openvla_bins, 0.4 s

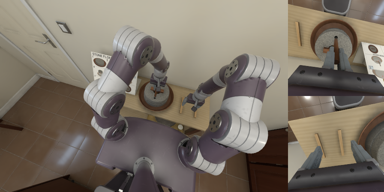R 331 68 763, 0 46 89, -96 -26 14, 83. L 88 -52 728, 0 47 88, -95 -27 14, 15. Base. Head 17 62. Camera 864, 0 -47 -89

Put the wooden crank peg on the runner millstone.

128 128 128 128 128 128 226 127 134 138 128 128 128 0 128 128 128 128 128
